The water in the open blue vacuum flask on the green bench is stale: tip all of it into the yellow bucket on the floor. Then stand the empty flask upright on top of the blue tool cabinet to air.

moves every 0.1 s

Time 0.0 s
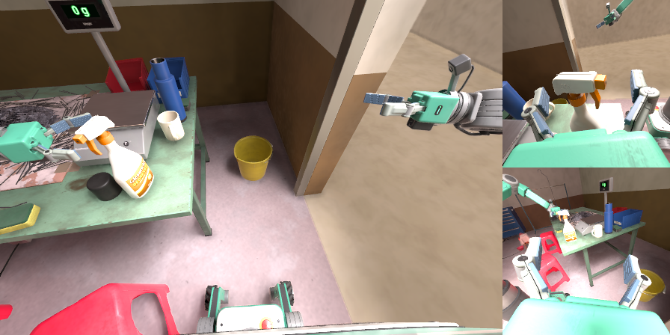C551 R567559345403507525525536590116e652511267 L406571332595507531531496405116e346511252 E497551

R500498499 L500498499
B500499504
B501496514
B502491528
B502486541
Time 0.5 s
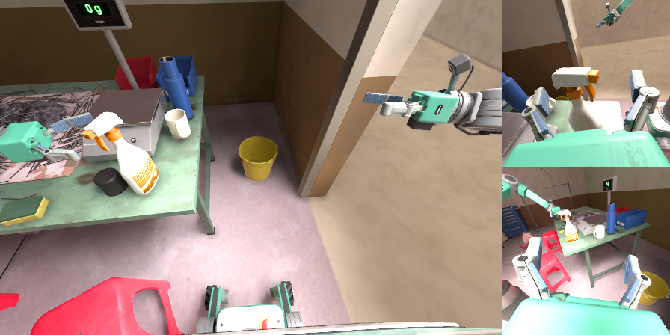C551 R567559345403507525526536590116e653511264 L406571332595507531531496405116e346511254 E497551

R503500499 B503482553
B504479563
B505477571
B505476576
B505476577
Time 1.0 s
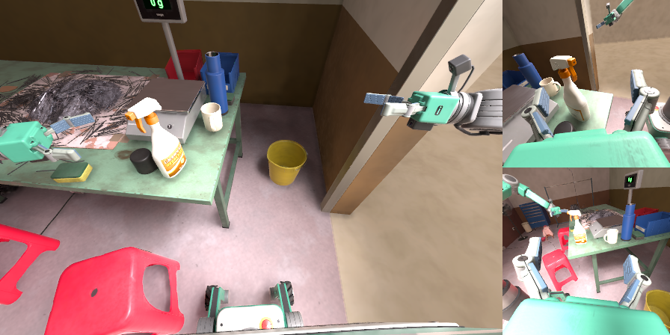C551 R567559345403507524525536590116e652511262 L406571332595507531531496405116e345511256 E497551

B505477576
B505478572
B504480566
B503482557
B502486545
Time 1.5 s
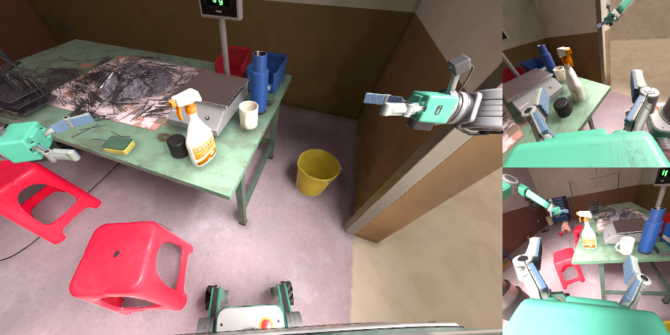C551 R567559345403507524525536590116e652511264 L406571332595507531531496405116e345511254 E497551

B502490531
B501495517
B500498509
B500499513
B501497525
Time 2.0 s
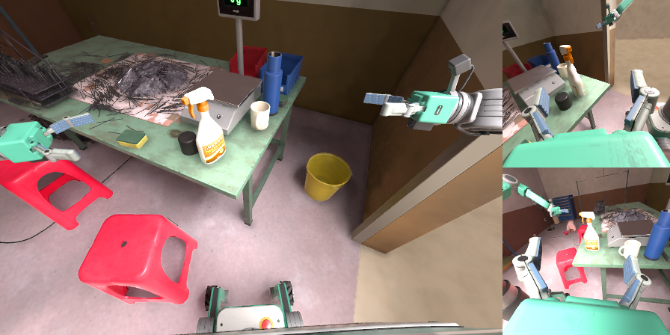C551 R567559345403507524525536590116e652511265 L406571332595507531531496405116e345511253 E497551

B502496539
B502495551
B503494562
B503493570
B503492575
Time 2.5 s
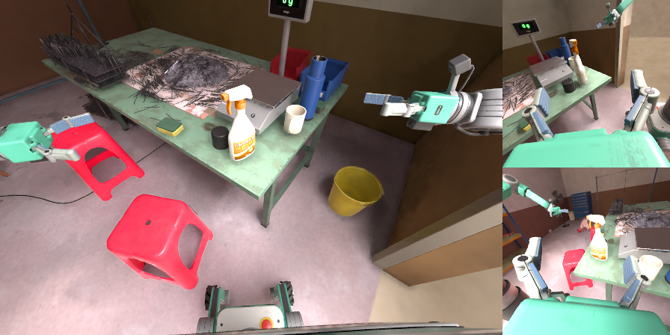C551 R567559345403507524525536590116e653511262 L406571332595507531531496405116e346511256 E497551

B503492577
B504493577
B504493574
B503494568
B502494560
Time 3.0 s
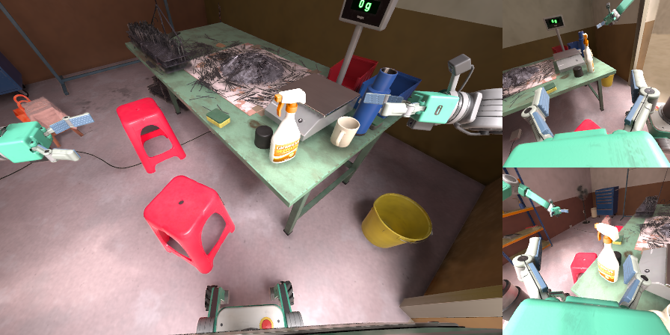C551 R567559345403507524525536590116e653511263 L406571332595507531531496405116e346511255 E497551

B502495550
B501496537
B501498523
hold
hold
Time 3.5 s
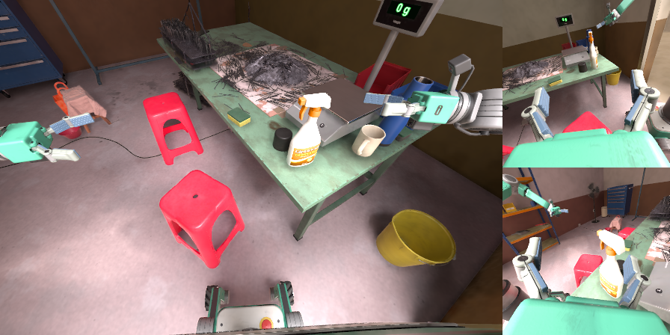C551 R567559345403507524525536590116e652511267 L406571332595507531531496405116e346511251 E497551

hold
hold
R506501499501501500500 L501499497
R513505500501503499500 L502499496500499499500
R523511501502505498500 L504500493501498498500
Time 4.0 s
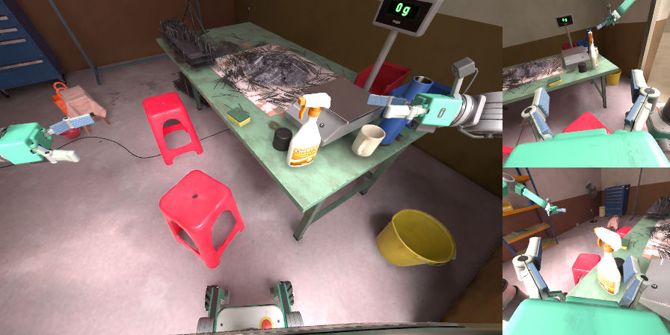C551 R570561345404508527528535589116e653512265 L406571331595506531532496405116e345511251 E497551

R532515502503507498500 L506500491501498498500
R541520504504509497500 L507501489501497497500
R546523506504511496500 L508501488502497496500
R549524507504512496500 L509502485502496495500
R548523509504512496500 L511503483502496495500
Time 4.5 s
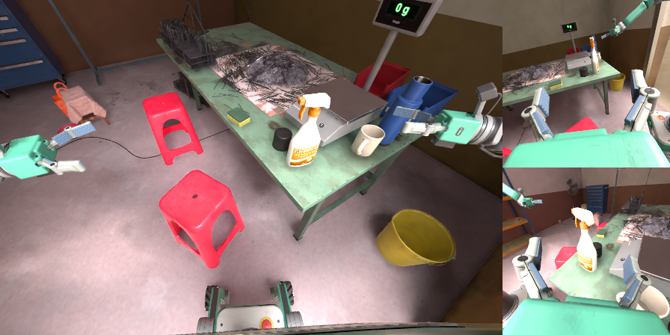C551 R593573349411511545546526585116e658521255 L411573325593499537537496407116e342517245 E497551

R548524512504512495500 L512504480502495495500
R548524514504513494500 L512504479502495494500
R547523515504513494500 L513504479503495494500
R546522517504513494500 L513504479503495494500
R545522520503513494500 L512503480503495494500
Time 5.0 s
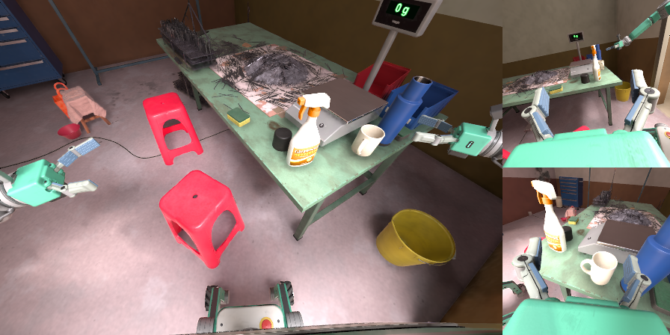C551 R618586358425515564566515574116e660529252 L417576315588487545545496411116e338528234 E497551

R545522523503514493500 L511503481503495495500e497518485
R543520526503514493500 L510502484503496496500e498509493
R541519528502514493500 L508502486502497497500e499508495
R536517527502513494500 L506502488501497497500e499508495
R529513524502511494500 L504501490501498497500e499506498
